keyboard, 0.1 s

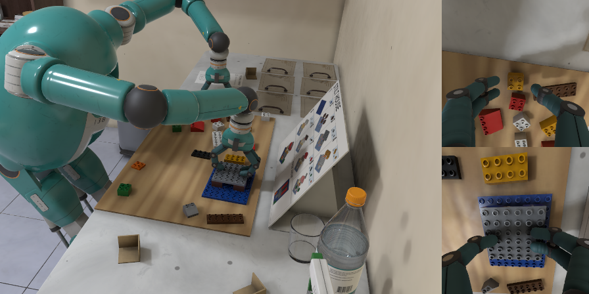R 65 698 997, -7 100 2, 97 7 -22, 48, tips 0 -36 132, 12 30 128, -12 29 128. L 14 685 1427, 0 100 1, 99 0 -11, 51, tips 0 35 146, 12 -34 146, -12 -34 146. Base. Camera 739, 2 52 85, 100 -4 0

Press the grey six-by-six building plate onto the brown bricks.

R> a1 r4 z4 thumb 0 -1 1 index 0 2 2 middle 0 2 2
